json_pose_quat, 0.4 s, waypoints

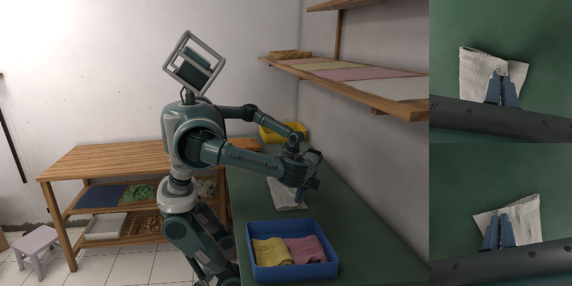R 452 -101 45, -25 2 -97, -96 10 25, 4. L 470 130 44, -25 1 -97, 96 -10 -25, 4. Base. Camera 55 -1073 723, 5 93 -36, 99 -8 -7
{"right": {"position": [0.452, -0.101, 0.045], "rotation": [0.085, 0.664, -0.737, -0.091], "gripper": 0.004}, "left": {"position": [0.470, 0.130, 0.044], "rotation": [0.088, -0.735, -0.667, 0.087], "gripper": 0.004}, "base": [0.000, 0.000, 0.000]}

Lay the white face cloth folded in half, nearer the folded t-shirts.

{"right": {"position": [0.462, -0.102, 0.039], "rotation": [0.095, 0.666, -0.733, -0.101], "gripper": 0.006}, "left": {"position": [0.475, 0.130, 0.038], "rotation": [0.098, -0.734, -0.666, 0.091], "gripper": 0.000}, "base": [0.000, 0.000, 0.001]}
